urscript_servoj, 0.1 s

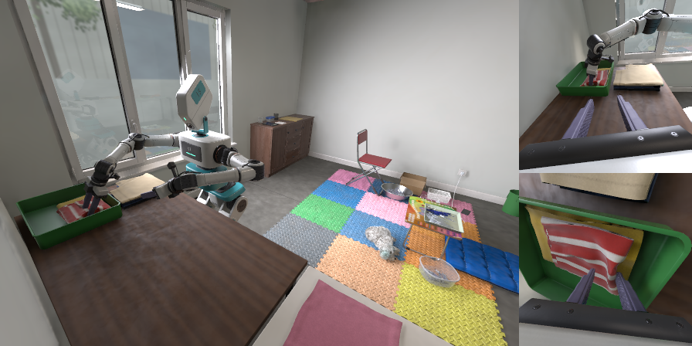R joints 102 3 -115 49 -94 76 42, 689 -130 822, 38 -29 -88, -3 95 -32, 50. L joints 112 71 -108 96 -25 56 -69, 504 200 975, 24 -87 -42, -96 -27 0, 55. Torso joints 212. Base. Camera 863 1116 1478, -71 -57 -41, -64 77 3
servoj([1.7770, 0.0515, -2.0017, 0.8602, -1.6420, 1.3247, 0.7323]) # right
rq_move(155) # right
servoj([1.9498, 1.2478, -1.8908, 1.6834, -0.4349, 0.9735, -1.2076]) # left
rq_move(144) # left
set_torso([0.212])
set_base([0.000, 0.000, 0.0000])

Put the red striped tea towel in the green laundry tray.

servoj([1.7889, 0.0685, -1.9866, 0.8785, -1.6310, 1.3235, 0.7345]) # right
set_base([0.000, 0.000, -0.0004])
